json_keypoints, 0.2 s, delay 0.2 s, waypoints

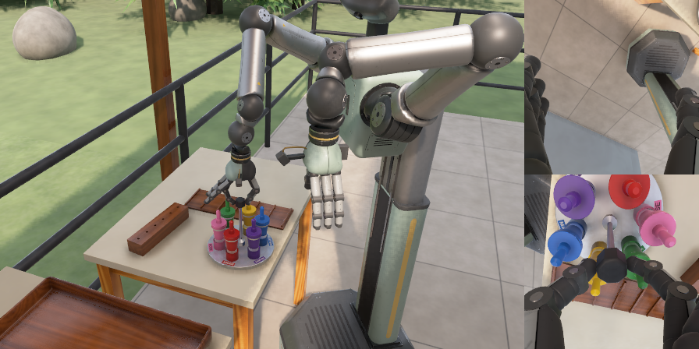R 454 49 193, 2 -1 -100, 99 -12 2, 27, tips 0 -23 146, 23 103 129, 0 22 147, -23 99 132. L 336 449 437, 0 0 -100, 0 -100 0, 126, tips 0 76 145, 23 -74 147, 0 -74 147, -23 -74 147. Base. Camera 605 1230 974, -16 -85 -50, -98 18 1
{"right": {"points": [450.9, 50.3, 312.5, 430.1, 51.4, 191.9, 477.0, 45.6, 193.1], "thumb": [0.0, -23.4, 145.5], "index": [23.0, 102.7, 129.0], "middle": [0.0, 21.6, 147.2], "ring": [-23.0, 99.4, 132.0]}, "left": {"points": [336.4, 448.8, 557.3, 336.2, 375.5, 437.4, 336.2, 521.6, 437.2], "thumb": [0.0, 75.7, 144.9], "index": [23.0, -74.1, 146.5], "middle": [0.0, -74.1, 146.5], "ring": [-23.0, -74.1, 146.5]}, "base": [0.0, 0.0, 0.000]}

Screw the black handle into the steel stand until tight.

{"right": {"points": [451.1, 50.4, 312.2, 440.5, 55.9, 191.8, 467.3, 41.3, 192.7], "thumb": [0.0, -10.8, 140.5], "index": [23.0, 92.9, 137.4], "middle": [0.0, 0.9, 139.1], "ring": [-23.0, 90.9, 138.3]}, "left": {"points": [336.4, 448.8, 557.1, 336.3, 375.7, 437.2, 336.3, 521.8, 437.1]}, "base": [-0.1, 0.2, -0.001]}
